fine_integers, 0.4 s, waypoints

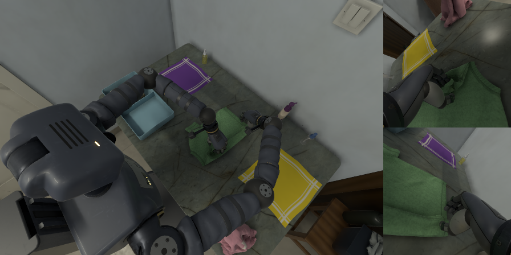R 682 -57 31, 2 6 -100, 31 95 6, 30, tips 15 24 124, 21 69 125, 4 69 125, -12 70 122, -28 71 109. L 456 -42 30, 0 14 -99, 0 99 14, 30, tips 15 -24 124, 21 -69 125, 4 -69 125, -12 -69 121, -28 -71 109. Base. Camera 190 -210 876, 27 35 -90, 76 -65 -2
68193,-5726,3073,5000,30906,1000,2981,1514,2437,12401,2055,6920,12490,425,6915,12489,-1228,6959,12155,-2769,7125,10918,45620,-4194,3016,-63,31292,2203,2996,1544,-2415,12381,2105,-6918,12512,405,-6903,12493,-1233,-6903,12121,-2757,-7140,10909,0,0,0

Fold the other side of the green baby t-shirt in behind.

68422,-830,3217,7003,30267,1866,2966,1521,2412,12420,2054,6978,12513,427,6898,12482,-1205,6897,12145,-2762,7132,10915,47064,4965,3192,-363,31329,1935,2975,1541,-2426,12382,2108,-6911,12514,405,-6886,12487,-1230,-6909,12118,-2739,-7111,10897,-2,0,0
